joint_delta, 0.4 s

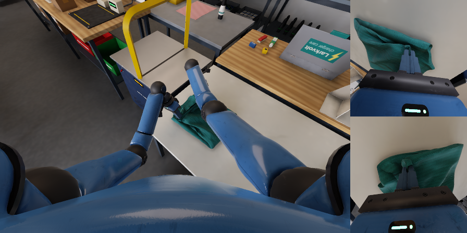R joints -12 50 40 -23 -105 -130, 649 -182 56, -17 -43 -89, -62 -65 43, 4. L joints -17 20 93 30 -110 -13, 497 -21 56, -14 -45 -88, 63 65 -43, 4. Torso joints 627. Base. Head 0 60. Camera 97 0 736, 50 0 -87, 0 -100 0

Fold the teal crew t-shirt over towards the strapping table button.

R496515462493511509496 L505504485511501500497 B500500500
